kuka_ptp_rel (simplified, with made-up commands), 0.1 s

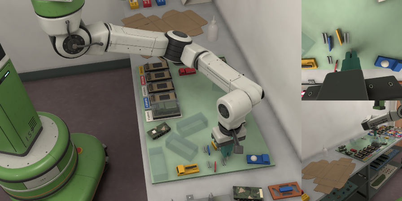R joints -38 66 85 84 -66 -92 -165, 833 -72 39, 0 0 -100, 86 51 0, 2. Torso joints 312. Base. Camera 802 -723 935, -22 67 -71, 97 23 -8

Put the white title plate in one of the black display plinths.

PTP_REL {A1 -1.36, A2 1.60, A3 -0.22, A4 2.74, A5 -1.76, A6 -1.36, A7 -1.21}
GRIP(0.2)
